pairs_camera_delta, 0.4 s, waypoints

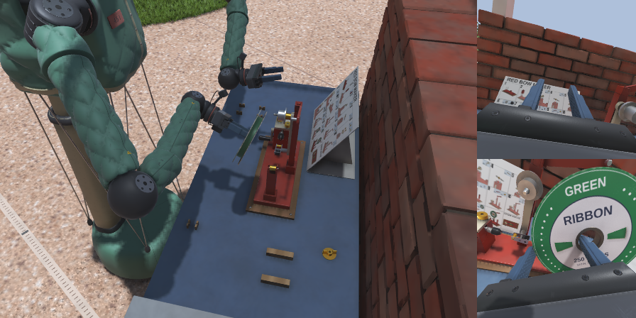R 26 -90 1331, 87 48 2, -7 16 -98, 83. L 157 -330 1480, 94 -4 -33, -22 68 -70, 47. Base. Camera 1131, 0 -72 -70

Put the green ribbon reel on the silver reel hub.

R: position x=+35 y=-64 z=+68 rotation rx=-9.8 ry=+4.9 rz=-14.2 grip=-6 | L: position x=+0 y=-1 z=+1 rotation rx=+0.0 ry=+0.0 rz=+0.0 | base forward=+0 left=+0 turn_left=+0.0
